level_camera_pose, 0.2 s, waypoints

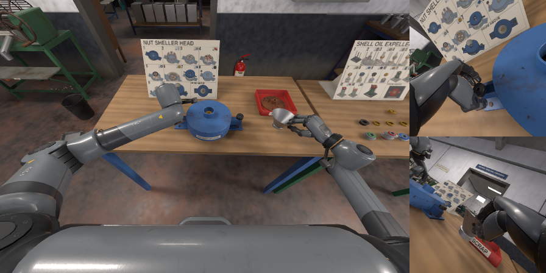R 372 454 386, -40 65 65, -34 -76 55, 0, tips 17 38 123, 24 53 124, 6 51 124, -14 43 56. L -136 488 481, 0 100 0, 28 0 -96, 45, tips 17 -16 123, 26 -78 125, 6 -79 125, -13 -40 64. Base. Head 0 54. Camera 552, 0 81 58, 100 0 0
R593613347460565565466424555000t500500500i500500500m500500500r500500500 L466622370500600500528500404045t500500500i500500500m500500500r500500500 B500500500 E500500

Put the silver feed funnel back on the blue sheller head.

R593613346460565565466424555000t503524489i499487494m500487492 L466622370499600500531500405044i500501500m500502500r500499502
